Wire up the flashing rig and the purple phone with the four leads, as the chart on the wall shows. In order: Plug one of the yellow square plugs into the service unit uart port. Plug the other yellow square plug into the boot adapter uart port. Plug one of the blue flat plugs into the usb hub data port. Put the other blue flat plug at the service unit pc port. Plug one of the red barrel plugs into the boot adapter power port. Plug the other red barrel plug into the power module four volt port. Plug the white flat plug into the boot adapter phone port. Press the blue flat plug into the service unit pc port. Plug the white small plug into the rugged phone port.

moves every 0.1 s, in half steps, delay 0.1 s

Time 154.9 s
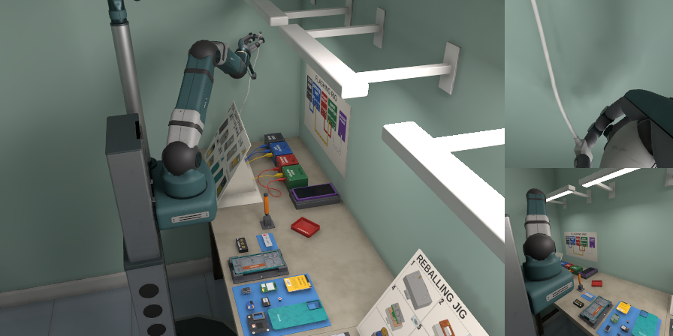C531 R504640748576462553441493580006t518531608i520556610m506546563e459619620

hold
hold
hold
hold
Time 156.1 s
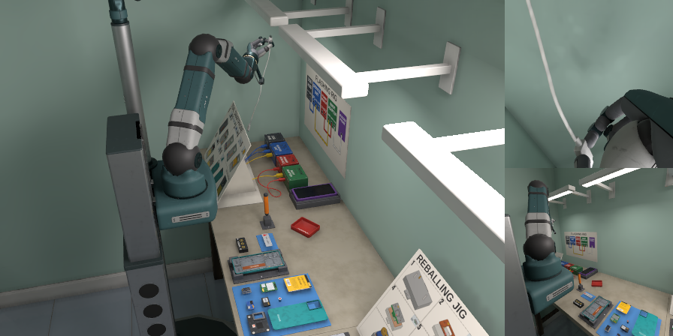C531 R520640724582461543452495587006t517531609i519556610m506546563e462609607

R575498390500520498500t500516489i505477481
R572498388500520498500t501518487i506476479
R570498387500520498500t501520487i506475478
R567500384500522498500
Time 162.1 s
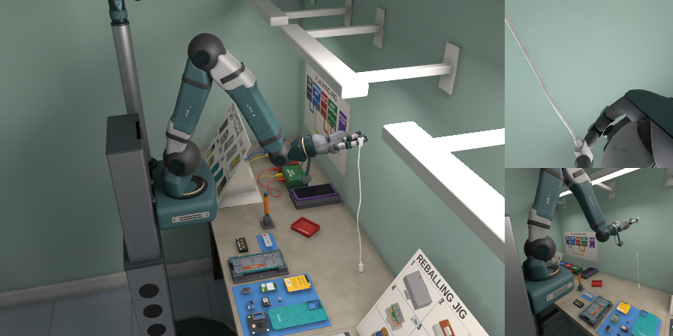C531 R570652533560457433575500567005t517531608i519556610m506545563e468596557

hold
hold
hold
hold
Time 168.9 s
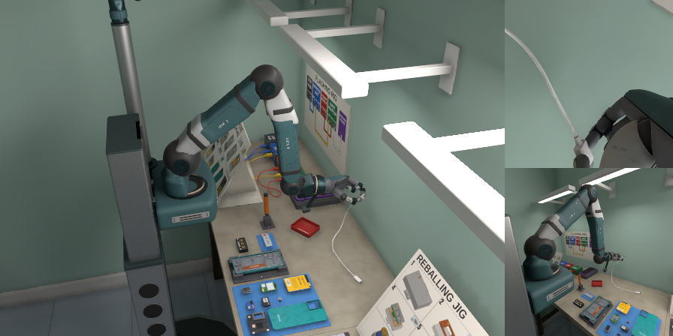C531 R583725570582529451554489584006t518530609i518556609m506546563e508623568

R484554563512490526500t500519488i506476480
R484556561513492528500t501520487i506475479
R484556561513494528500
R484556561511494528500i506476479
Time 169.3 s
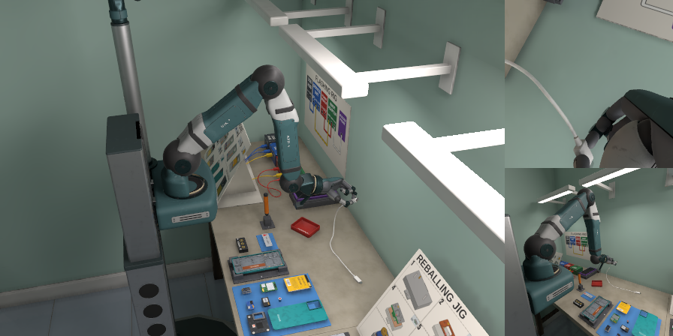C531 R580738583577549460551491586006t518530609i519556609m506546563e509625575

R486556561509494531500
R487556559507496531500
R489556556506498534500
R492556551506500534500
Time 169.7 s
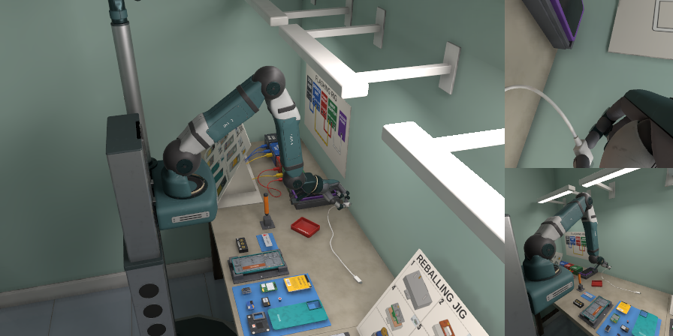C531 R577750594567566465549496587006t518530609i518556609m506546563e509628581

R496554544503500530500
R500552537499500529500
R504548526499502529500
R508544517496502526500
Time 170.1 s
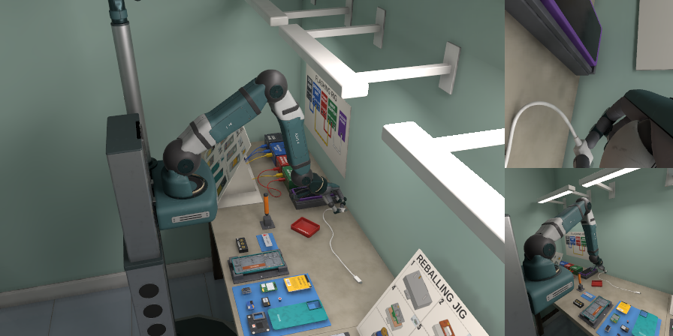C531 R576764603547581465550509586006t519530609i518556609m506546563e512634585

R512538507495502522500
R511532502496502517500
R510526500497502513500t500518487i506477480
R506514501497500507500t499514490i505480484m500500499
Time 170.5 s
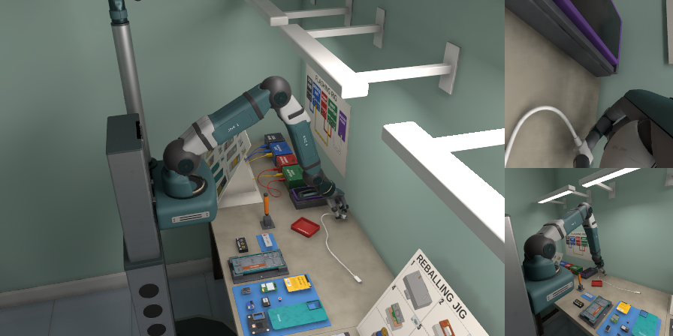C531 R578771603536585461549518585006t519530609i518556609m506546563e515639586

Rt498510493i504483487m500500498
Rt498507494i504485489m500500499
hold
R500500500m500500501
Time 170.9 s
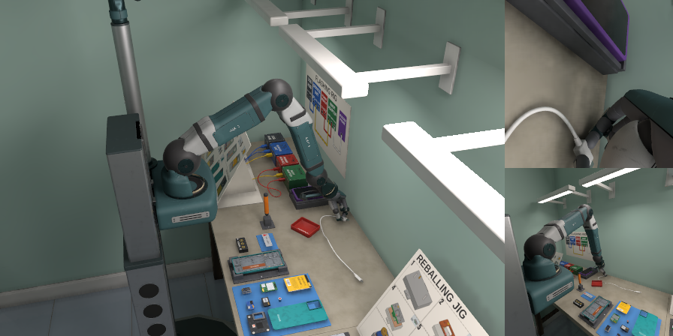C531 R578772603535585461549519585006t518530609i518556609m506546561e515640586

hold
Rt498504497i502490494
Rt500501499i501498499m500500499
Rt500498500i500502500
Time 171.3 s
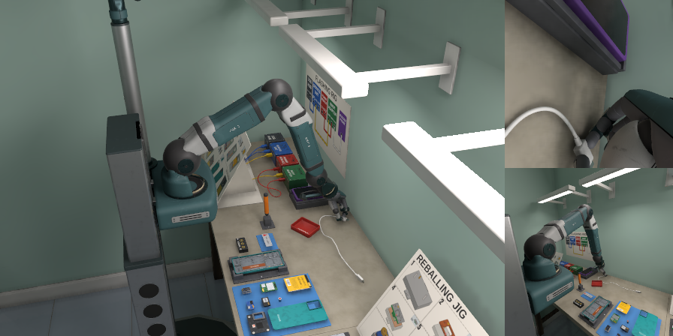C531 R579772603535585461549519585006t518530609i518557609m506546562e515640586

Rt500496500i499504500
Rt499492499i498511499m500499502
Rt499488498i498516498m500499506
Rt499494499i499511498
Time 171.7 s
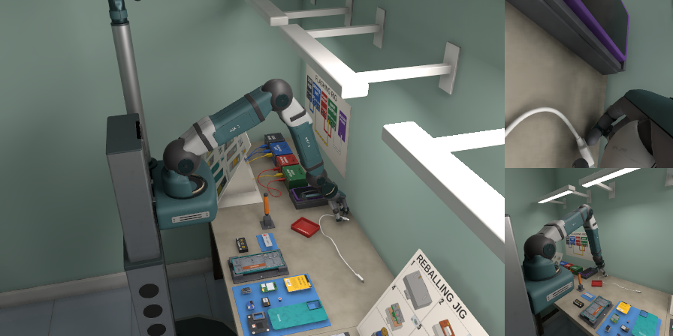C531 R579772603535585461549519585019t517522608i517567609m506545563e515640586

Rt500500499m500500506
R500498500i500499500m500500506
Rt500503499i500499500m500500506
R499492496m500499505
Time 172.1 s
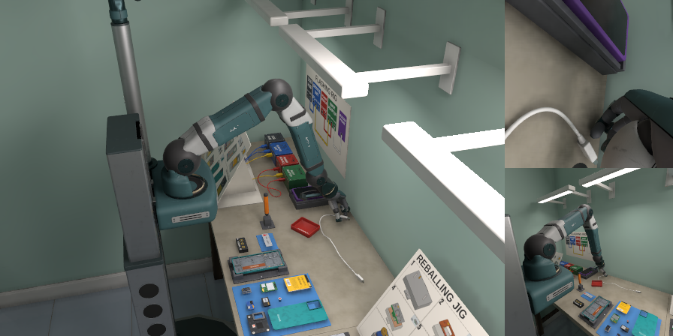C531 R578772603535585461549519585021t517522607i517571607m506544572e515640586

R500474490
R499462471500502498500
R500466438497506495500
R500478405496512493500
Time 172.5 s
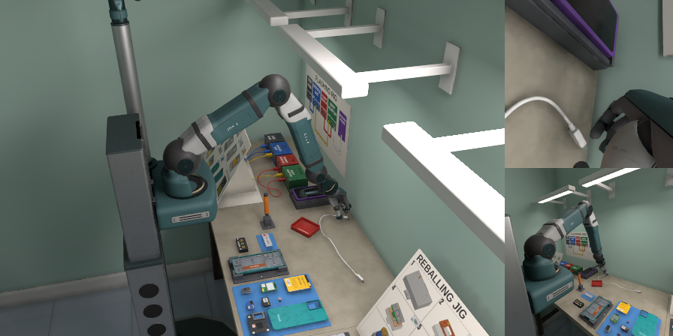C531 R578766596536584459551519584020t517523606i517571607m506543574e513634582

R501488389498516492500
R501492381498520492500
R502496376502526491500
R503498374504530491500
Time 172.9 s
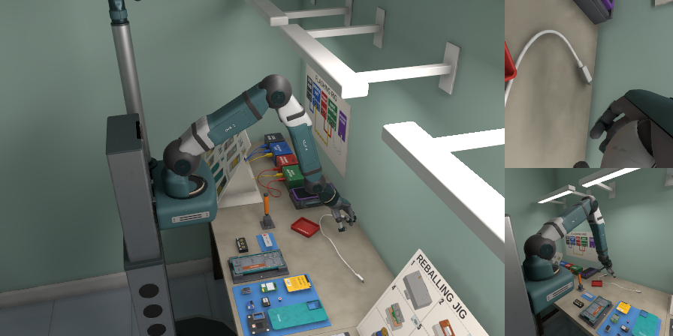C531 R578764568533582453567515573020t517523606i517571607m506543574e514631569

R503498374506532490500
R502498376506532490500
R503500382506532490500
R503502390506530492500
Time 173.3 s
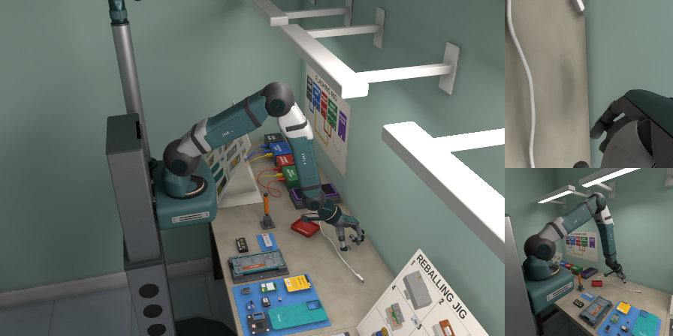C531 R578763546528582450582507557020t517523606i517571607m506543574e515632555

R502502403506528492500
R501500418504522493500
R499500434503518495500
R499500453501512496500
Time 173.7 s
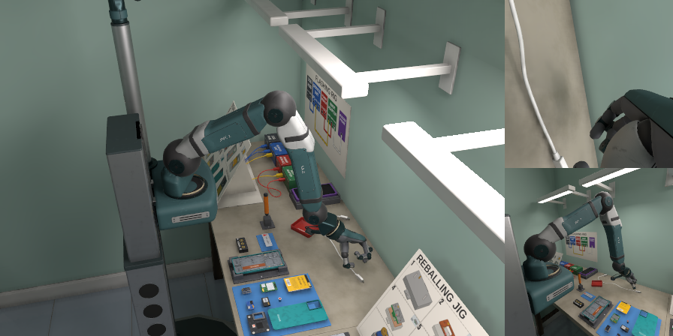C531 R578764527522583449591501541020t517523606i517571607m506543574e514634546

R500500475
R500500492500502500500
hold
hold
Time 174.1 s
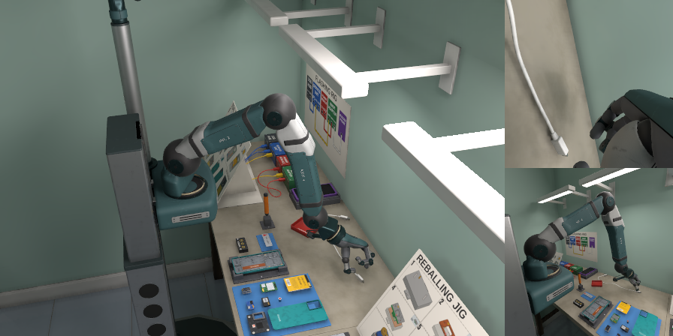C531 R578764525522583449592500540020t517523606i517571607m506543574e514634544

R504518501
R507536503
R507538503
R505530503
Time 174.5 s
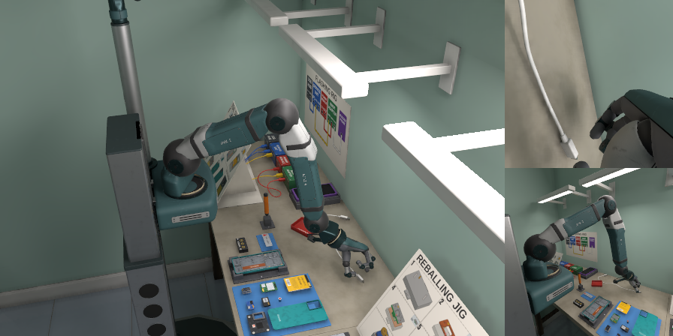C531 R580770525522583449592500540020t517523606i517571607m506543574e517639544

R505518505500498498500
R512504507
R516500508500498500500
R514498507
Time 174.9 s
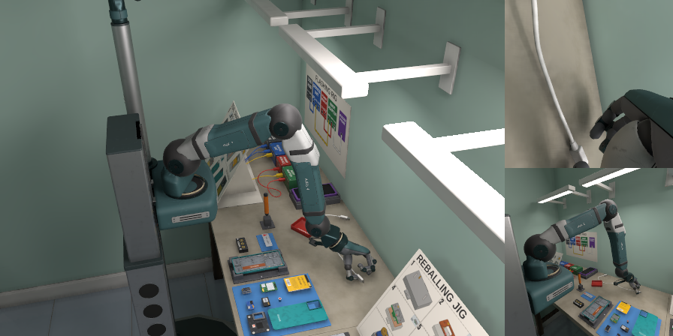C531 R582772527523583449591500541020t517523606i517571607m506543574e519642544

R505482505
R496464501
R489462496
R488470495
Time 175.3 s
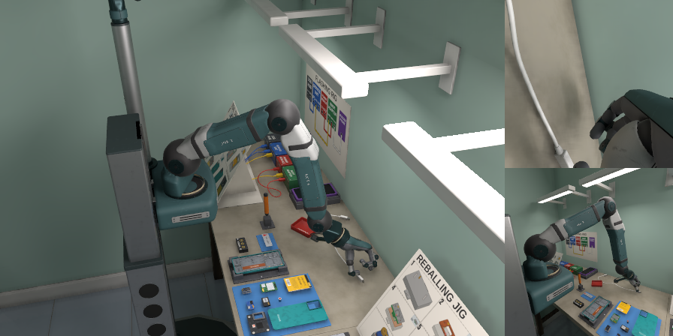C531 R581765527523583449591500541020t517523606i517571607m506543574e516637545

R493482496
hold
hold
hold
R497520497
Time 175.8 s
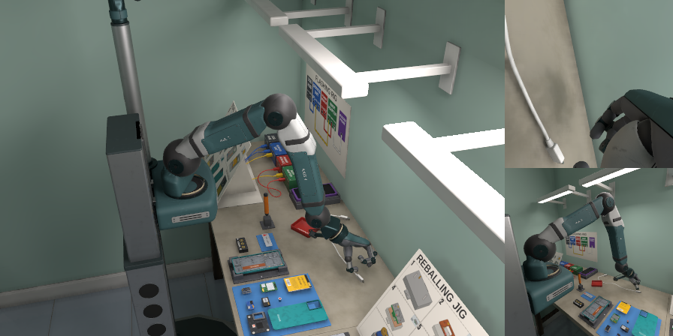C531 R581764526523583449591500541020t517523606i517571607m506543574e515635545

R495540495500502500500
R499540494
R500532498
R505518503
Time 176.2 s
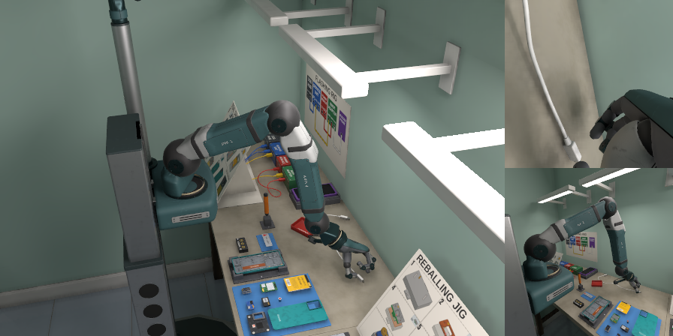C531 R580772525522583449592500540020t517523606i517571607m506543574e518641543

R512506507500498500500
R514500509
R516498508500498500500
R516500508500498500500
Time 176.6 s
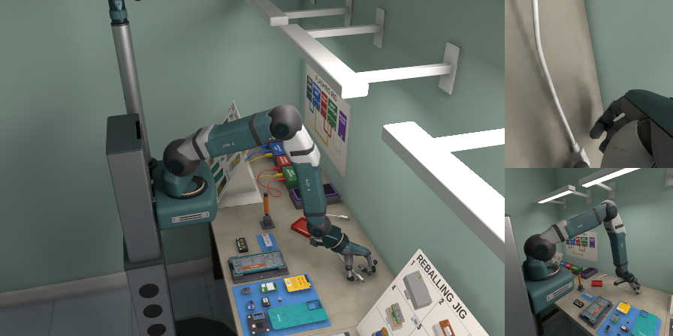C531 R583772527523583449591500541020t517523606i517571607m506543574e519643544

R514500509500498500500
R510498506
R503494503
R496476499
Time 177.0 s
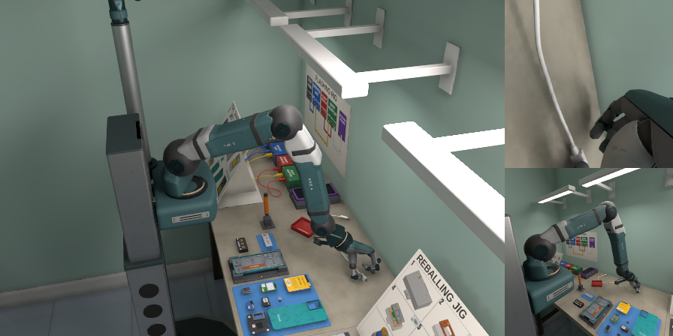C531 R585772528524583449591500542020t517523606i517571607m506543574e519643545

R488460495
R482460492500502500500
R481472490
R488486491500502500500
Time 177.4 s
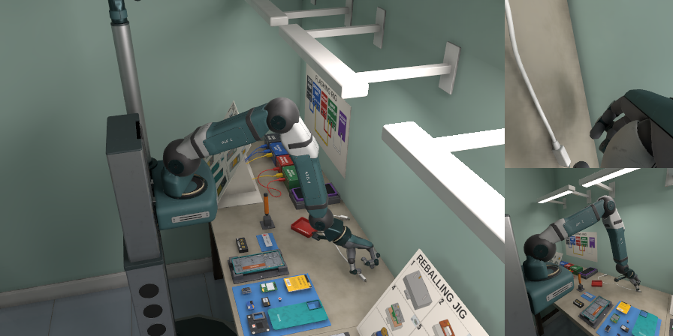C531 R582765527523583449591500541020t517523606i517571607m506543574e515636545

hold
hold
hold
R502518501
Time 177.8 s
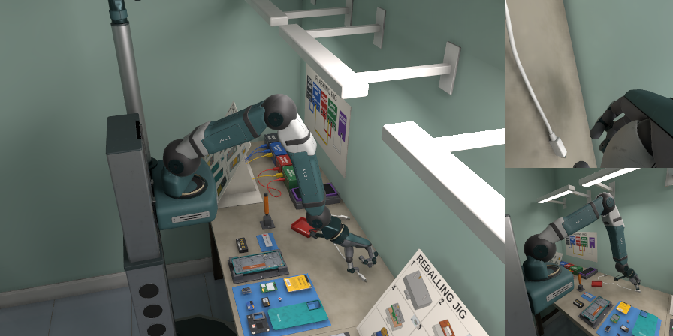C531 R581764526523583449591500541020t517523606i517571607m506543574e515635545

R504536501
R507540503
R507532503
R508518506500498500500
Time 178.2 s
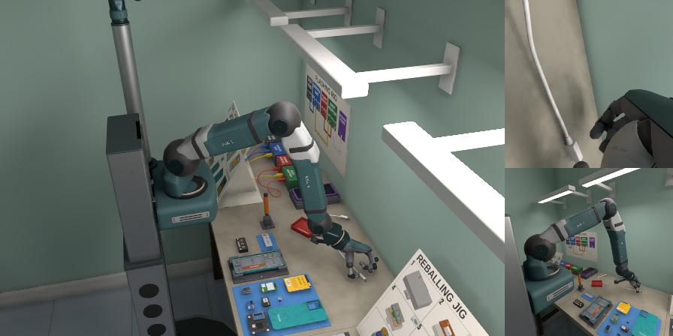C531 R582771526523583449591500541020t517523606i517571607m506543574e518642544

R512504507
R516498508500498500500
R517498510500498500500
R517498510500498500500
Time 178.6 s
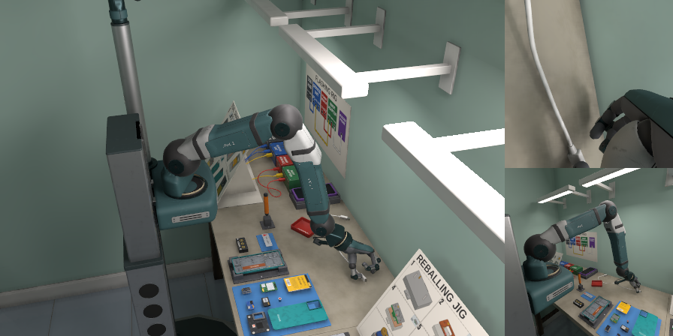C531 R586772528524583449590500543020t517523606i517571607m506543574e519643545

R516500508500498500500
R516500508500498500500
R514500509500498500500
R510500506500498500500
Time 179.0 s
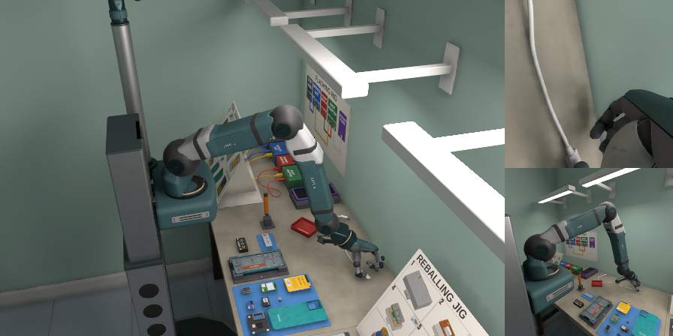C531 R589772530524583450590500544020t517523606i517571607m506543574e520644546

R502494501
R491476496
R479460491500502500500
R472464484500504500500
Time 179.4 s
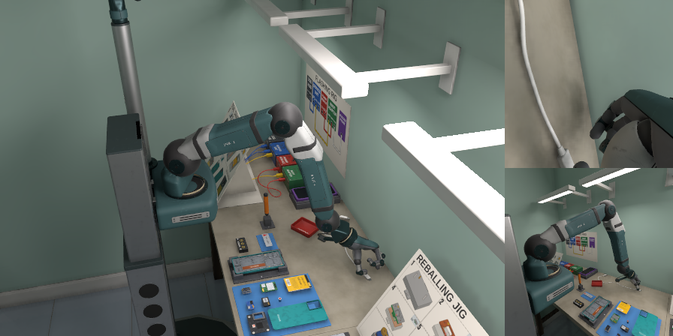C531 R587766529524583449590500543020t517523606i517571607m506543574e518639546

R470476485500504500500
R481488490
hold
hold
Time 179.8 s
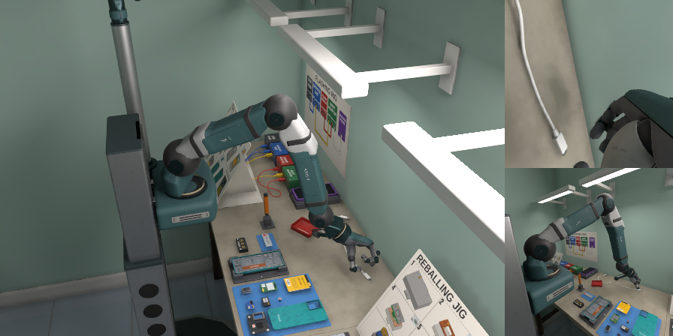C531 R583764527523583449591500542020t517523606i517571607m506543574e515636545

hold
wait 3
Re505498497
R500502500
Re509500496
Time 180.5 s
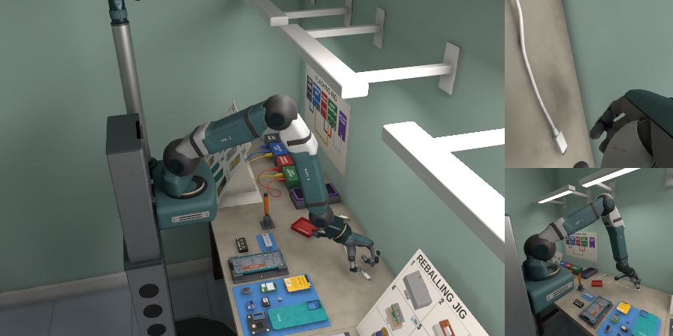C531 R583763527523583449591500542020t517523606i517571607m506543574e516635545

Re512498497
Re515494494
Re516496496
Re516496496
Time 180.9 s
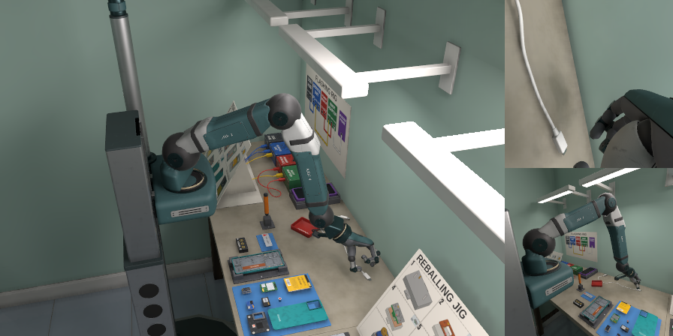C531 R583764527523583449591500542020t517523606i517571607m506543574e519634545

Re516496496
Re514496497
Re512498497
R500500500e512496497
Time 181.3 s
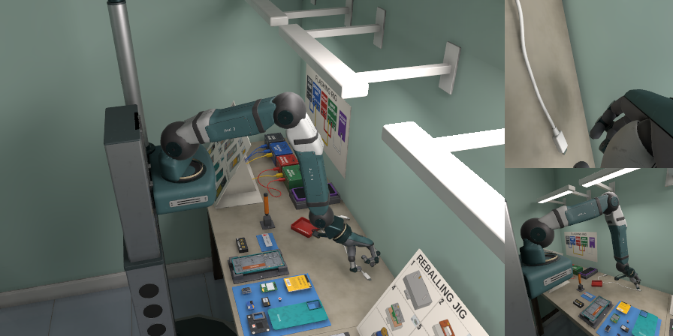C531 R583764527523583449591500542020t517523606i517571607m506543574e522634544

Re512496497
Re510498498
Re506498499
Re506496499
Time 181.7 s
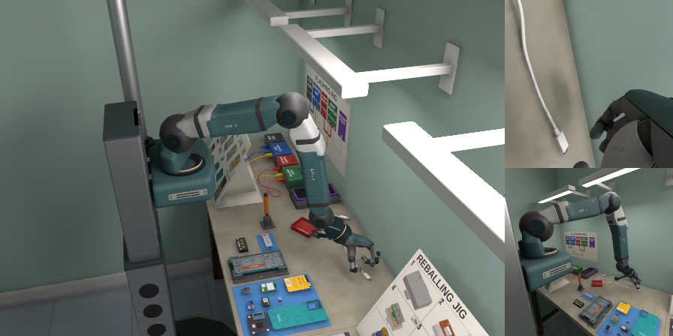C531 R583764527523583449591500542020t517523606i517571607m506543574e523633544

R500498500e504496499
Re510496498
Re507498496
hold
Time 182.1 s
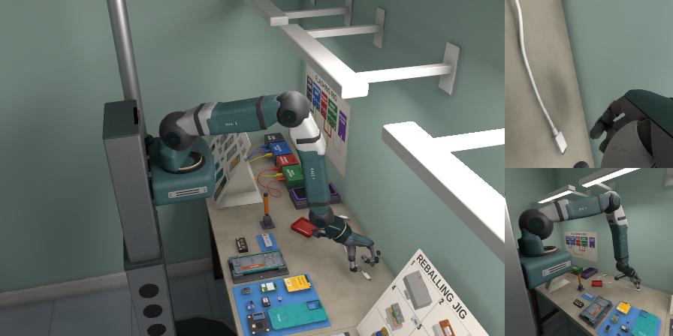C531 R583764527523583449591500542020t517523606i517571607m506543574e524633543

R500498500e506498499
Re508498498
hold
hold
